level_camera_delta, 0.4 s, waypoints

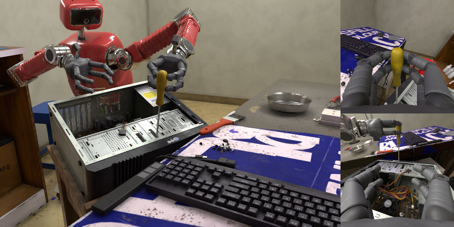R -241 237 1018, 76 31 -57, -63 13 -77, 70, tips 18 -43 146, 18 43 147, -18 43 147, -18 -43 147. L -26 194 825, -25 20 -95, -96 -16 22, 20, tips 18 17 146, 18 -18 145, -18 -17 146, -18 17 145. Camera 1104, -1 33 94, 100 2 0

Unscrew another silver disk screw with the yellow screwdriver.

R501500500500500500501t500499501i500500500m500500500r500500500 L496507500505480494485t500474487i501537479m500536479r500463477
